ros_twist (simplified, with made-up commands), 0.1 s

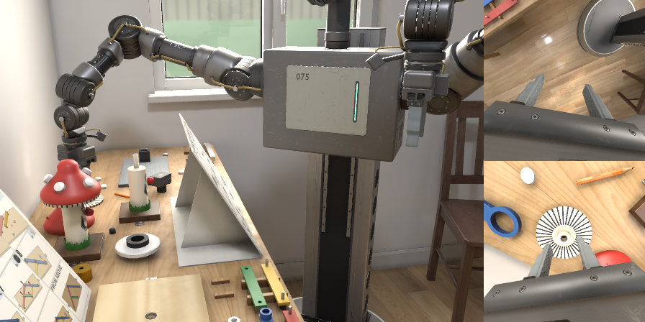R 332 -681 59, 0 0 -100, 5 100 0, 46. L 380 240 314, 0 0 -100, -100 3 0, 72. Camera 1247 305 518, -86 -42 -30, -44 90 -1

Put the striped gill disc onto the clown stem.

right_twist: {linear: {x: -0.001, y: 0.000, z: -0.095}, angular: {x: 0.00, y: 0.00, z: 0.00}}
right_gripper: {position: 0.046}
left_twist: {linear: {x: 0.000, y: 0.000, z: 0.000}, angular: {x: 0.00, y: 0.00, z: 0.00}}
left_gripper: {position: 0.072}
